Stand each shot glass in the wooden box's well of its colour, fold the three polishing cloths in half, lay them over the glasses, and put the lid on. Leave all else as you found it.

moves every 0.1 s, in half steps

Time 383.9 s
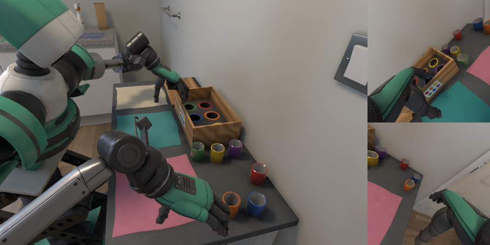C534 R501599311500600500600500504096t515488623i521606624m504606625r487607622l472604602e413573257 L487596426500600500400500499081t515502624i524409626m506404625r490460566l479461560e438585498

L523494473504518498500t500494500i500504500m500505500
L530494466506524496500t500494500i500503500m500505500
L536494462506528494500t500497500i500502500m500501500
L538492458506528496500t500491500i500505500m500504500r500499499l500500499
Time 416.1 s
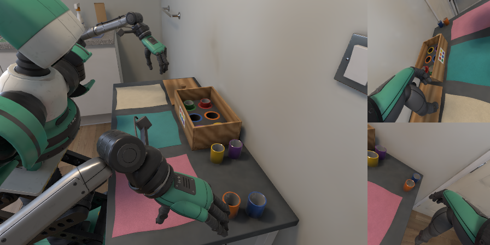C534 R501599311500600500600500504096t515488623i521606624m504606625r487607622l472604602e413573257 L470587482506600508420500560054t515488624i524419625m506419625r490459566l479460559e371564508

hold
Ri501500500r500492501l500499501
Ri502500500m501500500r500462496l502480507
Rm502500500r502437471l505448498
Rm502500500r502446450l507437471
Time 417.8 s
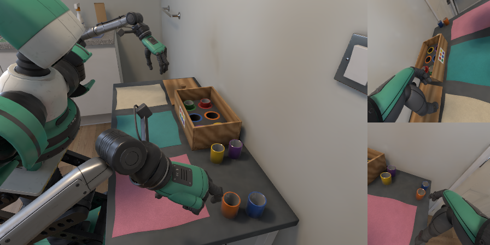C534 R499597326497595531600503500096t515488623i524605624m506606625r490540566l479539560e413573257 L470587482505600508420500560054t515488624i524419625m506419625r490459566l479460559e371564508

R483470587567514518500e498496500
R481460591575518524500e496496498
R479446593583520530500
R479432589590524539500 L498500500
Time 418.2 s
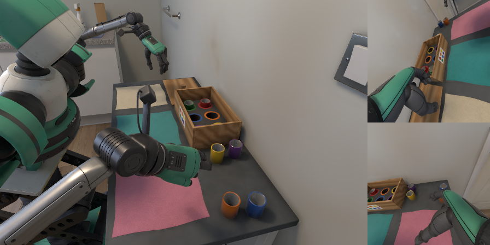C534 R495588346490566575598521494096t515488623i524605624m506606625r490540566l479539560e413573257 L470587482505600508420500560054t515488624i524419625m506419625r490459566l479460559e371564508

R484418577598526547500
R493408564603530557500
R504402544607532568500
R517402523610532578500
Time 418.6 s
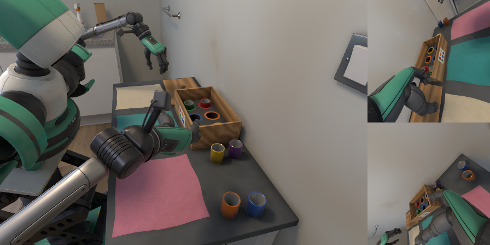C534 R494567361497496600580560505096t515488623i524605624m506606625r490540566l479539560e412572256 L469587482505600508420500560054t515488624i524419625m506419625r490459566l479460559e371564508

R530410498612530584500
R543424476610528588500
R552444461604526586500
R554464455596522581500
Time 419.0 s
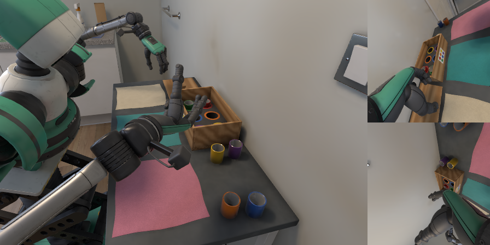C534 R503549356539437567540577549096t515488623i524605624m506606625r490540566l479539560e412572256 L469587482505600508420500560054t515488624i524419625m506419625r490459566l479460559e371564508

R553482453586516577500
R551492453578512570500
R548504456573510568500
R544514460571510568500e512508505
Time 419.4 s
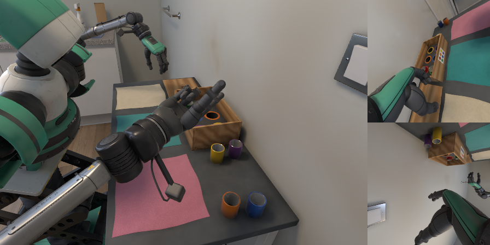C534 R516547345578442524511550586096t515488623i524605624m506606625r490540566l479539560e413572257 L470587482505600508420500560054t515488624i524419625m506419625r490459566l479460559e371564508

R540524466569508568500e514512505
R536538472568506572500e508512500
R529540478566506570500e512508503
R521546485560506569500e512508503
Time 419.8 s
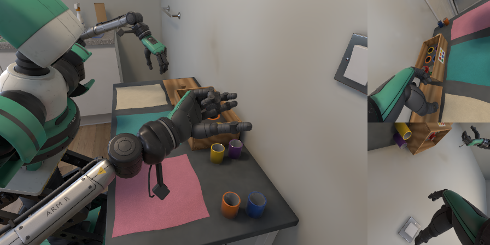C534 R524555337598482500501506600096t515488623i524605624m506606625r490540566l479539560e415574257 L470587482506600508420500560054t515488624i524419625m506419625r490459566l479460559e371564508

R517550489557506567500
R513552487549510567500
R509556480537514566500
R503556474523516565500
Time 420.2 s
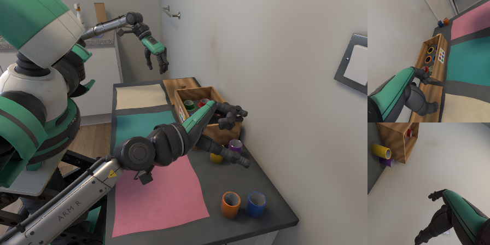C534 R527569334595532494514474596096t515488623i524605624m506606625r490540566l479539560e418576258 L470587482505600508420500560054t515488624i524419625m506419625r490459566l479460559e371564508

R493556474509514563500
R481552479501510556500
R471544484495504552500
R465536488495498548500e518512507
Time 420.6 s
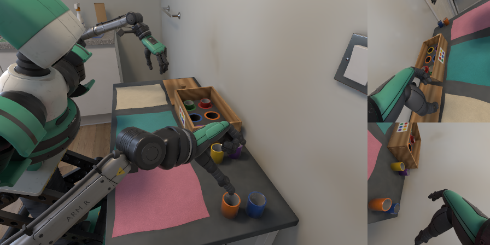C534 R523581329573568489531481593096t515488623i524605624m506606625r490540566l479539560e422577259 L470587482505600508420500560054t515488624i524419625m506419625r490459566l479460559e371564508

R460530494496494544500
R458526496496490540500
R458516498494488534500
R460510500494488530500
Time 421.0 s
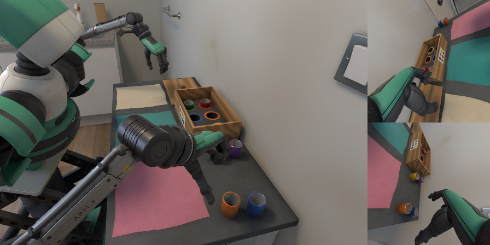C534 R515587328554584490529492595096t515488623i524605624m506606625r490540566l479539560e424578260 L470587482505600508420500560054t515488624i524419625m506419625r490459566l479460559e371564508

R464508500497490524500
R470504500499490520500
R476502501499492516500
R484500501497494510500
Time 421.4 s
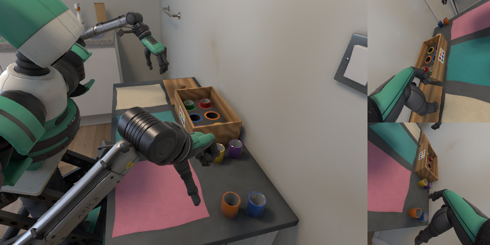C534 R506589328539592492522499598096t515488623i524605624m506606625r490540566l479539560e426578261 L470587482505600508420500560054t515488624i524419625m506419625r490459566l479460559e371564508

R492500500498498506500
R496500500
hold
hold
Ri500498501
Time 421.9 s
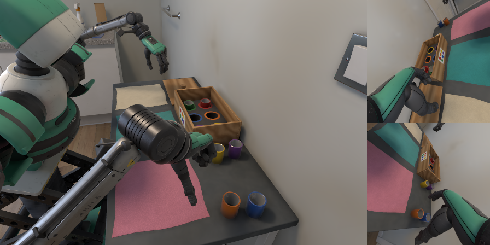C534 R505589328537593492521500598096t515488623i524605624m506606625r490540566l479539560e427578261 L470587482505600508420500560054t515488624i524419625m506419625r490459566l479460559e371564508

R504502500500498500500t500506501i500491501m500494500
R510504503500496500500t500511501i500486501m500488500
R520510507500496500500t500511501i500488500m500488500
R530516510500494502500t500513500i500490499m500488500
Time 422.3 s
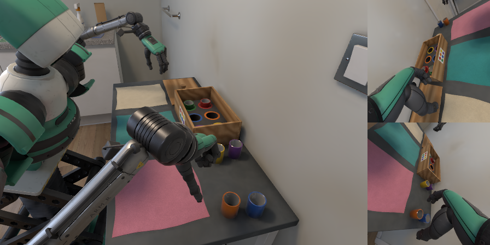C534 R508590329537593493519500598079t515499624i524591625m506595625r490540566l479539560e429580262 L469587482506600508420500560054t515488624i524419625m506419625r490459566l479460559e371564508

R541522512502490502500t500506500i500496500m500495500
R551526517502488502500t500506500i500497500m500495500
R557530519500488502500i500498500m500499500
R559532519500488502500t500509500i500495500m500496500r500500498l500500498
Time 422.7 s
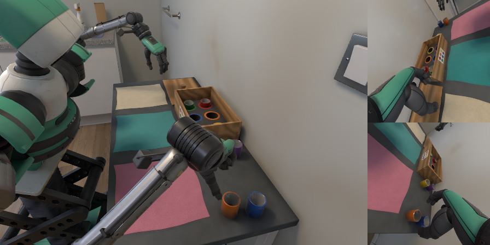C534 R519596333535594497510500599067t515506624i524586625m506589625r490540566l479539560e439585268 L470587482505600508420500560054t515488624i524419625m506419625r490459566l479460559e371564508

R555532517500488500500t500501500i500499500m500499500r500501500l500500499
R547532515500490500500t500507500i500497500m500496500r500500499
R532530510500492500500t500498500i500502500m500499500r500500501l500500501
R518532507t500498500
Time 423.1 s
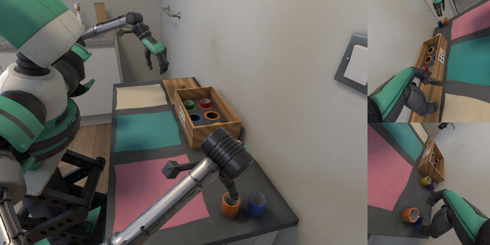C534 R528603336534594499503500600060t515510624i524585625m506586625r490540566l479539559e446589275 L470587482505600508420500560054t515488624i524419625m506419625r490459566l479460559e371564508

R508534502
R502534500
R500526500
R500516500
